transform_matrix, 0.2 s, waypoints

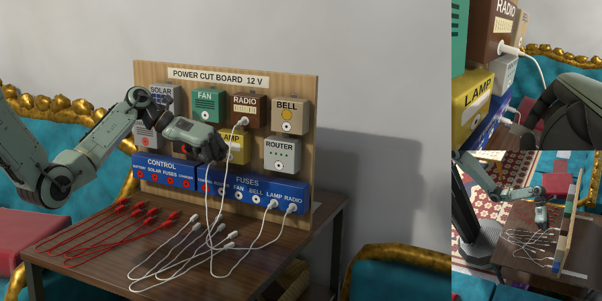R 716 -179 205, 39 -23 -89, -2 -97 24, 0, tips 21 44 128, 24 68 132, 8 54 75, -14 51 67. Base. Camera -471 -949 694, 81 50 -31, 52 -85 -1
matrix: 0.919 -0.022 0.393 0.716 0.075 -0.970 -0.231 -0.179 0.387 0.242 -0.890 0.205; gripper: 0.000; thumb: 0.021 0.044 0.128; index: 0.024 0.068 0.132; middle: 0.008 0.054 0.075; ring: -0.014 0.051 0.067
base: 0.000 0.000 0.000

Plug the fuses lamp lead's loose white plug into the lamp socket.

matrix: 0.917 -0.021 0.399 0.726 0.077 -0.971 -0.228 -0.180 0.392 0.239 -0.888 0.190; thumb: 0.025 0.065 0.116; index: 0.029 0.046 0.117
